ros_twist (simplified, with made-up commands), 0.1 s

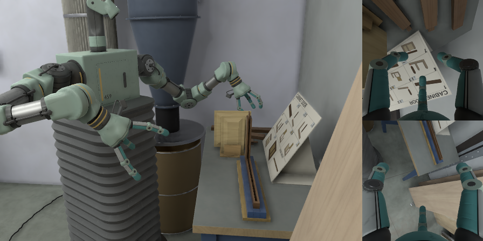R 456 -218 260, 30 63 -71, 94 -30 13, 142, tips 0 -82 147, 71 41 147, -71 41 147. L 428 607 186, 51 23 -83, -41 91 0, 69, tips 0 43 146, 37 -21 147, -37 -21 146. Base. Camera 1016 -778 600, -58 76 -31, 80 60 -2

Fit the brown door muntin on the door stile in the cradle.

right_twist: {linear: {x: 0.000, y: 0.000, z: 0.000}, angular: {x: 0.00, y: 0.00, z: 0.00}}
right_gripper: {position: 0.142}
right_thumb: {thumb_x: 0.000, thumb_y: 0.000, thumb_z: 0.000}
right_index: {index_x: 0.000, index_y: 0.000, index_z: 0.000}
right_middle: {middle_x: 0.000, middle_y: 0.000, middle_z: 0.000}
left_twist: {linear: {x: -0.034, y: -0.044, z: -0.128}, angular: {x: -0.29, y: 0.64, z: 0.05}}
left_gripper: {position: 0.070}
left_thumb: {thumb_x: 0.000, thumb_y: 0.000, thumb_z: 0.000}
left_index: {index_x: 0.000, index_y: 0.000, index_z: 0.000}
left_middle: {middle_x: 0.000, middle_y: 0.000, middle_z: 0.000}
cmd_vel: {linear: {x: 0.000, y: 0.000}, angular: {z: 0.00}}
